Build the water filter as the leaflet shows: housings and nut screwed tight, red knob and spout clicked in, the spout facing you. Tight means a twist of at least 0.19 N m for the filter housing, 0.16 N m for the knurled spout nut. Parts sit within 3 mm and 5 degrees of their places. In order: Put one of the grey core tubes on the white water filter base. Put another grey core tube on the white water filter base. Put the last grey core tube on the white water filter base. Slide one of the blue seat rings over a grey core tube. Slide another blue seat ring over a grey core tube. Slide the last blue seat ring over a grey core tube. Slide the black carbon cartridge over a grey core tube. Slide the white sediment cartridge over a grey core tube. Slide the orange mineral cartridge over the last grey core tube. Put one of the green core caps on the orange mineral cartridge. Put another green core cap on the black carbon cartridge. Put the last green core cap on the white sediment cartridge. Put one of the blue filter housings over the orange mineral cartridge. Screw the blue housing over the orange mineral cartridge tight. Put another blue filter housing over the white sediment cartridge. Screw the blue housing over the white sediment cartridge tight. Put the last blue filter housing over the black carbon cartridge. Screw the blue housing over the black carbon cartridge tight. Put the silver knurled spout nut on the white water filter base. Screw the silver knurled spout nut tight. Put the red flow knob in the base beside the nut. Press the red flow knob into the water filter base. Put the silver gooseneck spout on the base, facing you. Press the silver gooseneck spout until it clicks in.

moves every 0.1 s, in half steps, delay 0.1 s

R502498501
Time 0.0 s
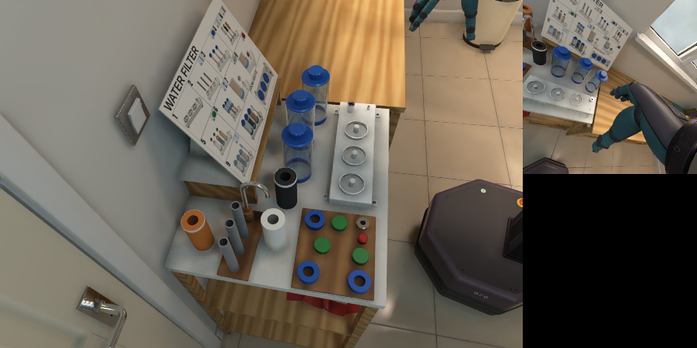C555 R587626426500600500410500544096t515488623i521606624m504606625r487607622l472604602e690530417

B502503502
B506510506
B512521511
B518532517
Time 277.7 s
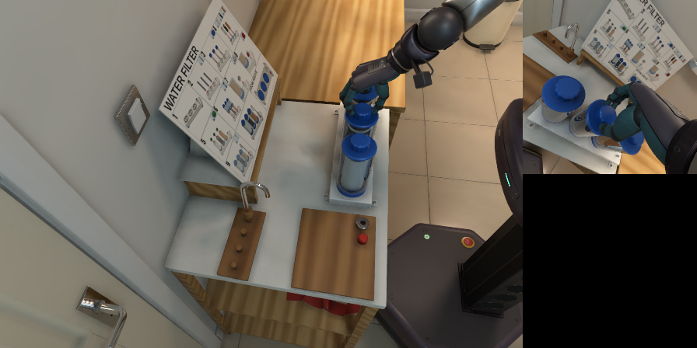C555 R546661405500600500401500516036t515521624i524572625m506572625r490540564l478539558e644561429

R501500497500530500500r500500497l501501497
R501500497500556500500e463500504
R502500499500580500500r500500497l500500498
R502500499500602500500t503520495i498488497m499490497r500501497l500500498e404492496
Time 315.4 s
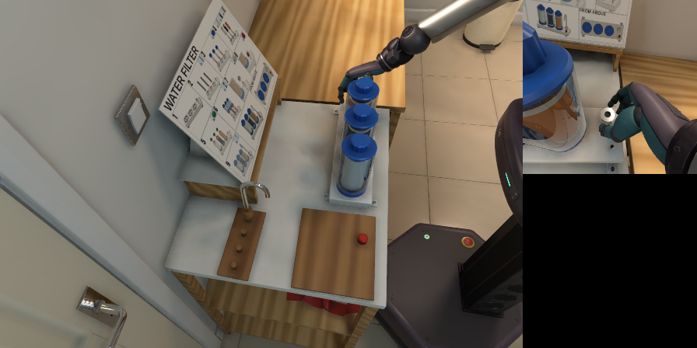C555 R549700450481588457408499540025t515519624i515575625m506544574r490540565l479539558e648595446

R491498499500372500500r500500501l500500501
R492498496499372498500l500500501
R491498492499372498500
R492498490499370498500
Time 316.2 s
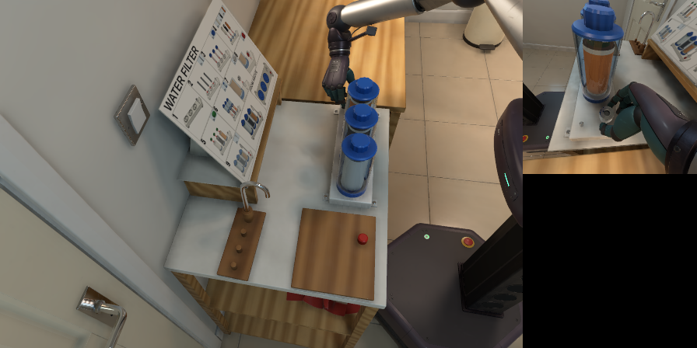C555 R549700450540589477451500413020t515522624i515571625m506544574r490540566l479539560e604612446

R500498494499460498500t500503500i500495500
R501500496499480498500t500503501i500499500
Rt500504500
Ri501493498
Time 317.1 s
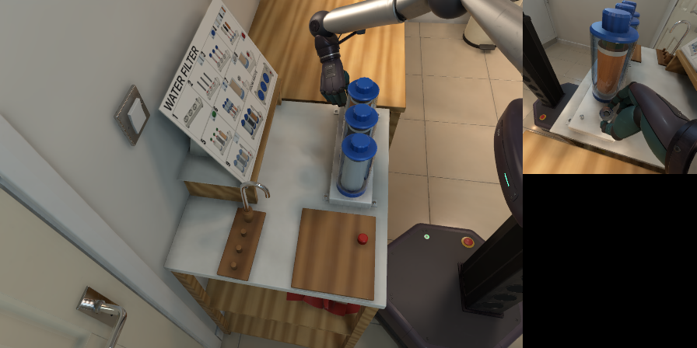C555 R548700450545588488475499403015t515526624i515567625m506544571r490540563l479539557e594615441

R504498501503526501500m500500497l500500498
R506498504500554500500t502515496m500500497r500500497l500500498
R506498506500582500500
R509498508500610500500m500500497r500501497l500501498e631464539
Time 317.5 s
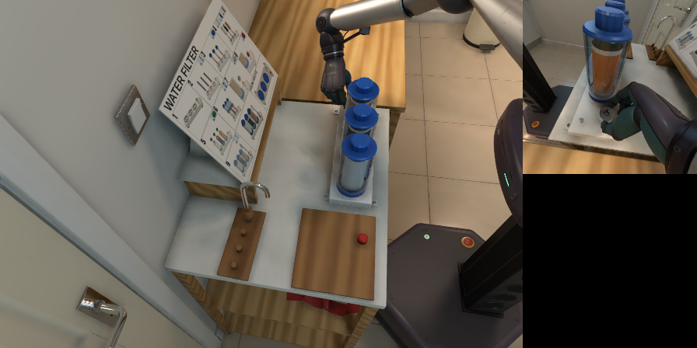C555 R548700450542588480457500410015t514526624i515567625m507544567r490540560l479540554e598613443

R511498507500628500500
R514498504500638500500m500500497l500501498
R513498502499642503500m500501498r499501498
R515498499499644503500
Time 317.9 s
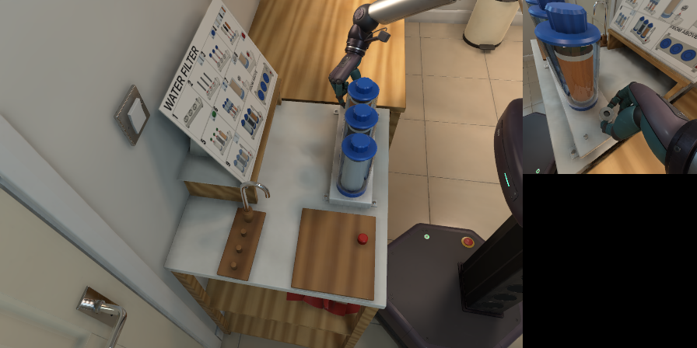C555 R549700451518588457408500461015t514526624i515567625m507544564r490541557l478541552e621606449

R513498496499644503500
R513498494500640500500t504516496i502484496r500502499l500501500
R512498492500634500500
R511498490500624500500
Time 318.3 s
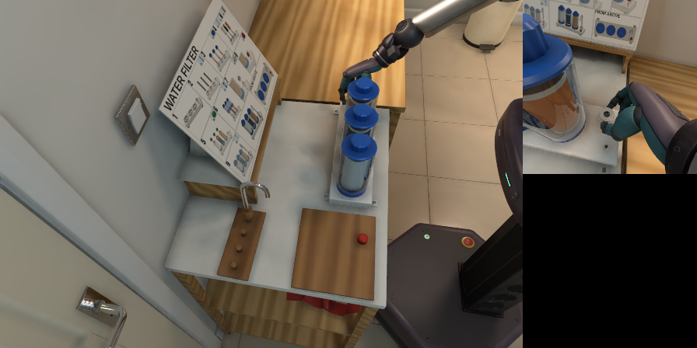C555 R549700451480588457409500541016t514525624i515566625m507545563r490542556l478542551e645595447

R509498489500610500500t504516497i502486496
R507498489500584500500t502508498i501493498
R503498491500556500500t500499500i500500499
R502500493500530500500t500497500i500502500
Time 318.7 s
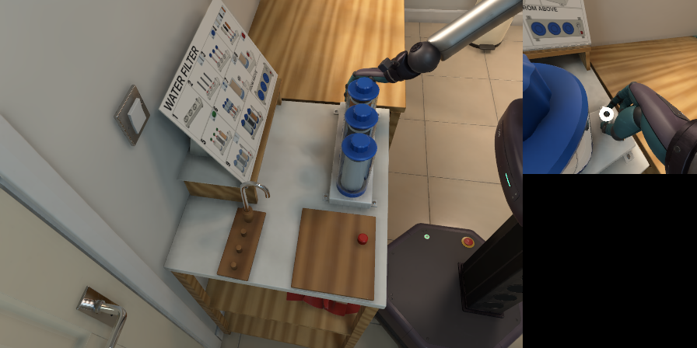C555 R550700450459588476449500586016t514525624i515567625m507545563r490543556l478542551e654598445

R500498494500510500500t500495500i500503500
R499500498500488500500t501494500i500506500m500499503r500499502l500499502
R498498501500466500500t501497500i500507500m500499507r500498505l500499503
R497500503500438500500i500505500m500498508r500499504l501498505
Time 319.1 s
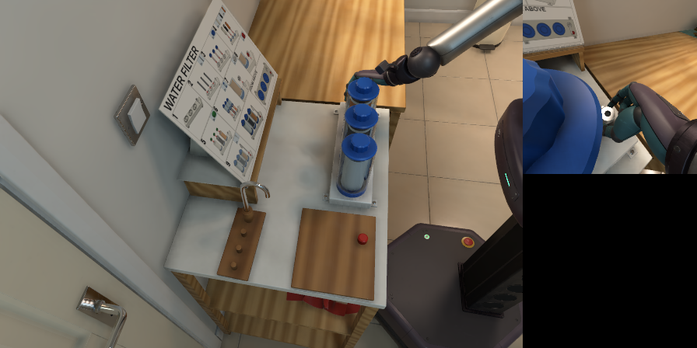C555 R550700450458588478452500588024t514520624i515572625m507544565r490543557l478541552e654600446

R495498504500410500500i500501500m500499507r500498506l501499503
R494498506500390500500r500500504l501498503
R494498506500378500500m500501503l501499503
R492498503500374500500r500500502e411520519
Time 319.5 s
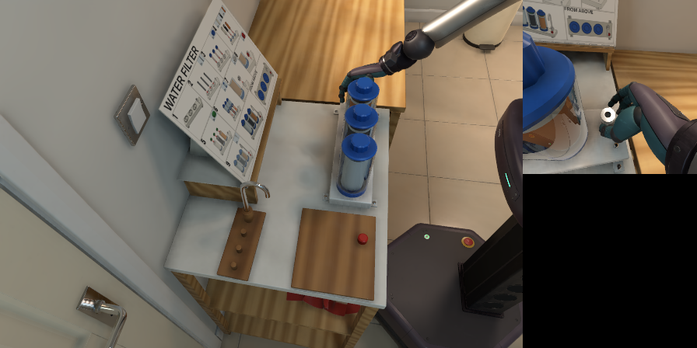C555 R549700450475588460415499553025t514519624i515575625m507543573r490541563l479539557e650595445

R494500500500372500500r500500502e393540521
R491498497500372500500l500500502
R492498494500372500500r500499501
R491498492499372498500r500499501l500500501
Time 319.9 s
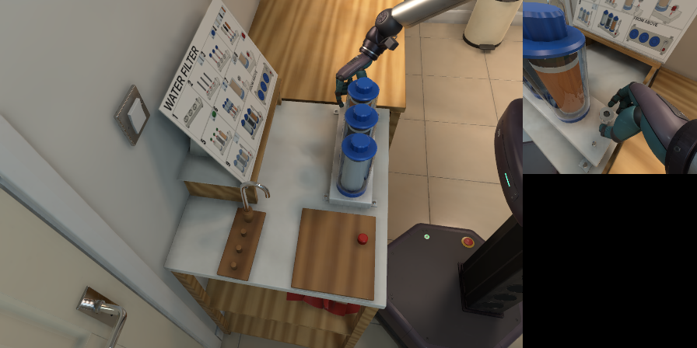C555 R549700451509589454402499480025t515519624i515575625m507544574r490541565l479539559e634600449

R492498490499372498500
R494498489499376498500t500504500i500495500
R496496489499388498500
R497496491499410498500t500504501i500495500
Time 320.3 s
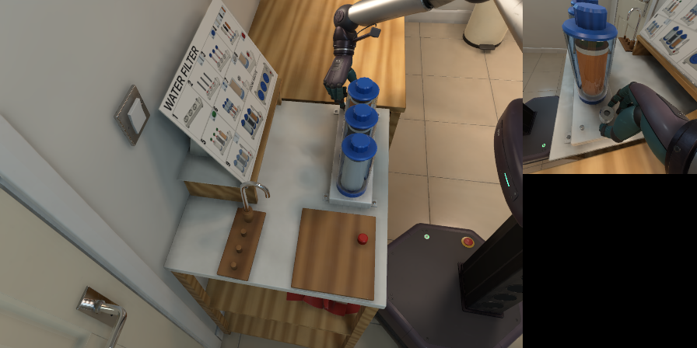C555 R549700450537589473441500419022t515521624i515572625m507544574r490540566l479539560e609610447

R499498490500438500500t500503501i500495500
R500498494500468500500t500503500i500499500
R503498497500492500500t500505500
R504498501500520500500t500505500i500501500
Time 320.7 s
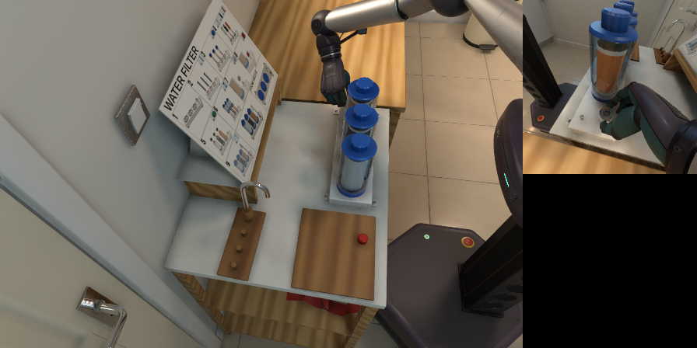C555 R548700450545589487473500404017t515525625i515569626m507544574r490540566l479539560e595614442

R504500501500548500500t501500500i500499500
R505500503500576500500t501506498i501492498m500500499r500500499l500500499e589482532
R506500504500600500500t502512497i502485497m500500497r500500497l501500497
R508498506500614500500t502518495i502482495
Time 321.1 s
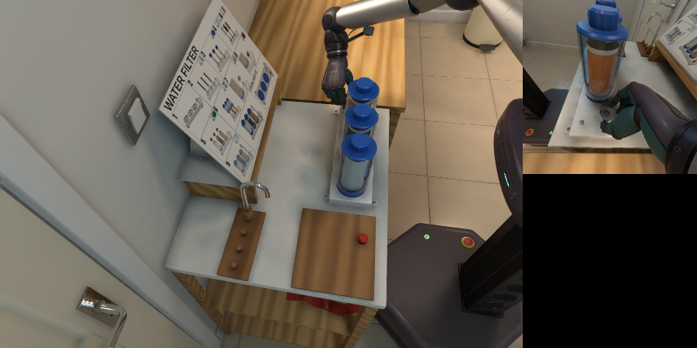C555 R549700450539588475446500416016t514526624i515569625m507544574r490540565l479539559e601613445

R510496505500622500500m500500497r500500497
R511496503498624501500t502518495m500500497r500500497l501500497
R513498500499626503500t503518495m500500497
R512498498501626502500m500500497r500500497
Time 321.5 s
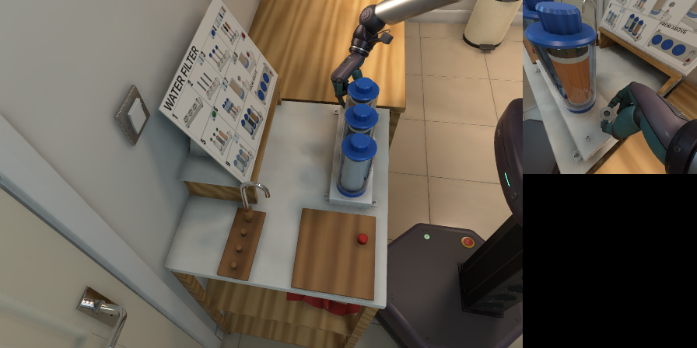C555 R549700451514588455404500470014t513526624i515567625m507544570r490540562l479539556e625604449

R511498496501624502500t503515496i502487496m500500497r500500497l500500498
R511498494500622500500t503517496i502485496m500500497l500500498
R510498492500622500500t504518495i503484496m500500497r500501498
R509498491500618500500t504519495m500500497l500501498
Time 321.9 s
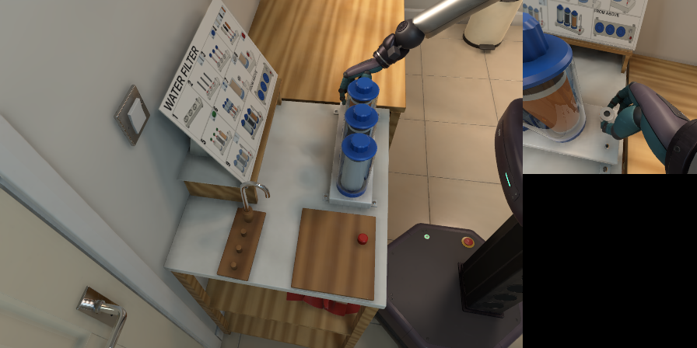C555 R550700450480588457409500542015t513526624i515567625m507544566r491540559l479539553e645595447

R507498489500606500500r499501499l500501499
R505498490500584500500t502509498i501492498m500500499
R501498491502558499500t500499500i499499500m500500502r500499501l500499501
R500498494502532499500t500497500i499502499m500500502
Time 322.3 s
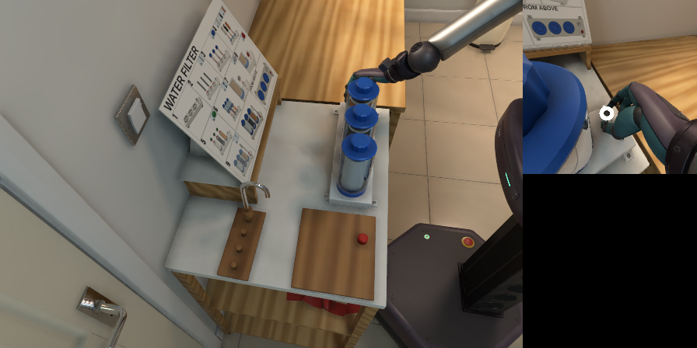C555 R550700450460588475448500586015t513526624i515568626m507544564r490541557l479540552e654598445

R499498496502512499500t500495500i499503499
R497498499500490500500t501493500i500505499m500500503r500500502l501500502
R498498501500468500500t501495500i500505500m500499505r500500502l500500503
R495500504501440502500t502497500m499500506r500501504
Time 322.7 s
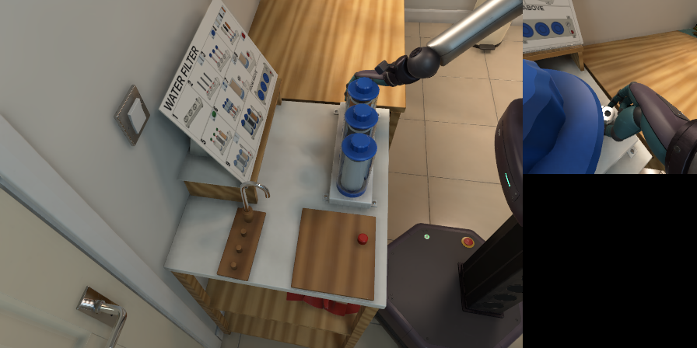C555 R550700450458588478454500589023t513520624i514572625m507544567r490540559l479539554e654600446

R494500506501412502500i500501501m499500505r500501504l500500502
R494500506500390500500t501500500m500500504l501500502
R496498506500378500500m500500502r500500502
R494496502502372499500m500500502r500500502l500500502e413516518
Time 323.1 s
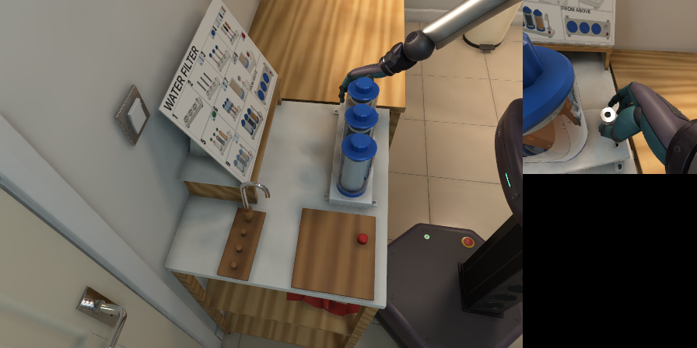C555 R549700450474588461416500554025t515519624i515575626m506543573r490541564l479539557e651595445

R494498500500372500500l500500502
R491498499500372500500r500500502
R490500495499372498500
R491498492500372500500l500500501
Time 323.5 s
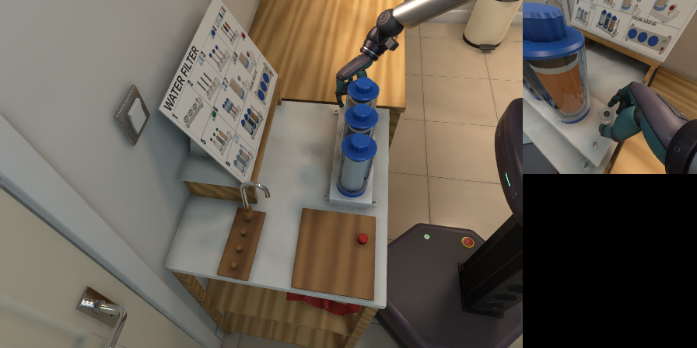C555 R549700451508589454402499482025t515519624i515575626m506543574r490540566l479539559e635600449

R492498490500370500500
R494498489499376498500t500505500i500493499
R496498489499386498500
R497496491499408498500i500494500
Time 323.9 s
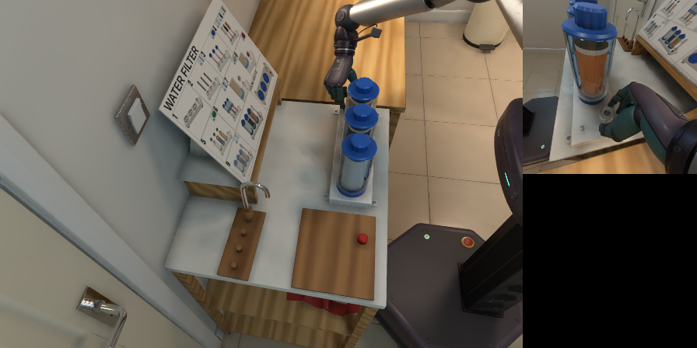C555 R549700450537589472440500420022t515521624i515572625m506543574r491540566l479539560e610611447

R497496492500436500500t500504500i500496500
R500498494500462500500t500504500i500501500
hold
Rt500499500i500498500
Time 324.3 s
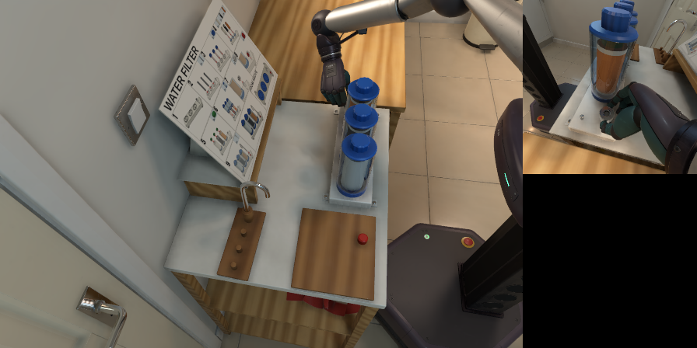C555 R548700450544589487473500404016t515525624i515570625m506543574r491540566l479539560e595615442

R501498497t500505499i501492499m500500499r500500499l500500499
Rt501511497i502486497m500500497r500500497l501500497
Rt501512497i502487497
R502498499502506499500t501512497i502487497m500500497r500500497l501501497
R502498499502518499500t501512497i502487497m500500497r499500497l501501497
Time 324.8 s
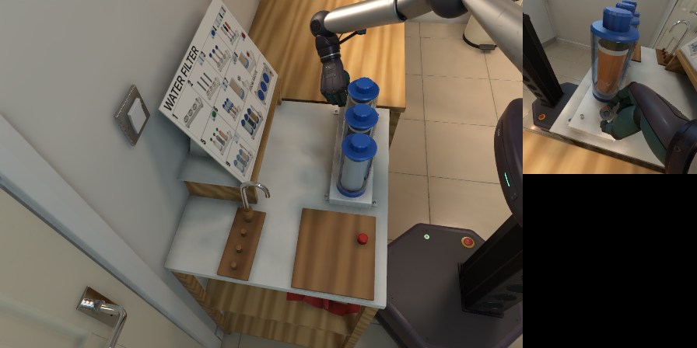C555 R548700450545589488474499403014t515527624i515568625m506543572r491540564l479539557e594615442

R504498501500542500500i501486496m500500497
R506498504500572500500t501513497i501486496m500500497r500500497l500500498
R508498506500600500500t502514497m500500497r500501497l500500498e618470539
R508498506500620500500i502485496m500500497l500500498
